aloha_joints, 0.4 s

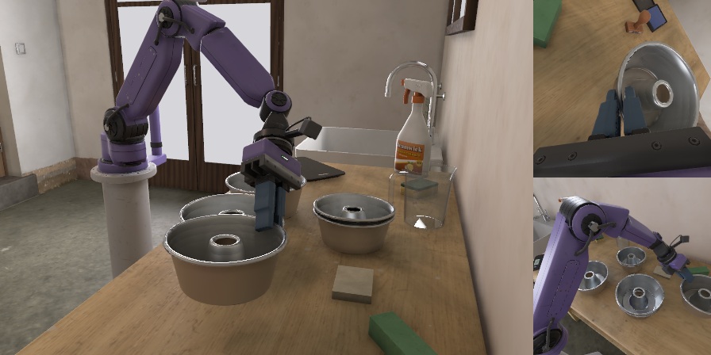R joints 51 -31 35 95 -64 43 -128, 502 -395 154, 14 -70 -70, -47 -67 57, 11. Camera 665 -998 417, -25 92 -29, 96 27 0
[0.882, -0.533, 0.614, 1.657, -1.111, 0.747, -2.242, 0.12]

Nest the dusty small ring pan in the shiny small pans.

[0.824, -0.555, 0.386, 1.679, -0.944, 0.794, -2.551, 0.08]
